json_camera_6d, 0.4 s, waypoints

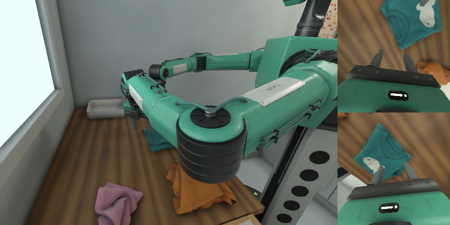R -60 19 781, -7 96 26, -96 -13 25, 59. L -108 66 662, 3 83 56, 95 14 -26, 59. Base. Camera 1227, 8 -91 -41
{"right": {"position": [-0.060, 0.019, 0.781], "rotation": [-0.274, 0.229, -0.934, -0.959, -0.135, 0.248], "gripper": 0.059}, "left": {"position": [-0.108, 0.066, 0.662], "rotation": [0.297, -0.542, 0.786, 0.954, 0.141, -0.264], "gripper": 0.059}, "base": [0.000, 0.000, 0.000]}

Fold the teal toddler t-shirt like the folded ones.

{"right": {"position": [-0.094, 0.025, 0.792], "rotation": [0.171, 0.277, -0.946, -0.981, 0.134, -0.138], "gripper": 0.059}, "left": {"position": [-0.070, 0.079, 0.671], "rotation": [-0.142, -0.561, 0.815, 0.989, -0.111, 0.096], "gripper": 0.059}, "base": [0.000, 0.000, 0.000]}
